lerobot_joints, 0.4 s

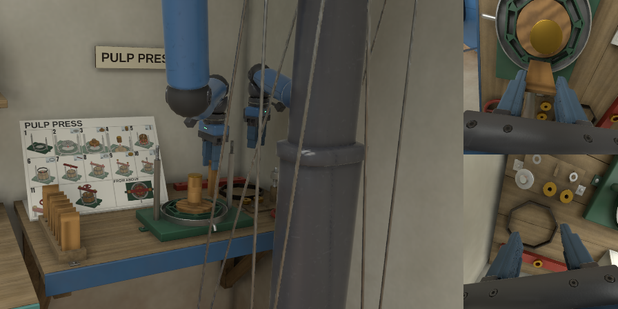R joints 8 8 91 0 -100 -36, 484 -274 940, 0 0 -100, -47 88 0, 54. L joints -41 9 86 0 -95 -49, 392 -53 913, 1 0 -100, 100 0 1, 41. Torso joints 835. Base. Camera -803 650 1270, 82 -53 -23, -53 -85 5
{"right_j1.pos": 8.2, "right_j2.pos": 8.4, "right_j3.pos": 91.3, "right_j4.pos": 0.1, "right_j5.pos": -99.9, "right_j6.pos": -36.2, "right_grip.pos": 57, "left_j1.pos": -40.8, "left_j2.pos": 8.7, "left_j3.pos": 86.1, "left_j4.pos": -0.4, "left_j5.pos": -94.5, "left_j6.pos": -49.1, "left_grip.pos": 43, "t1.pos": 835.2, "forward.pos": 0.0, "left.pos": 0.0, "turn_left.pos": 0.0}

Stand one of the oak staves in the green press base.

{"right_j1.pos": 8.3, "right_j2.pos": 8.4, "right_j3.pos": 91.3, "right_j4.pos": 0.1, "right_j5.pos": -99.9, "right_j6.pos": -36.3, "right_grip.pos": 57, "left_j1.pos": -41.7, "left_j2.pos": 8.4, "left_j3.pos": 85.8, "left_j4.pos": -0.2, "left_j5.pos": -94.2, "left_j6.pos": -50.3, "left_grip.pos": 33, "t1.pos": 835.2, "forward.pos": 0.1, "left.pos": 0.0, "turn_left.pos": 0.0}
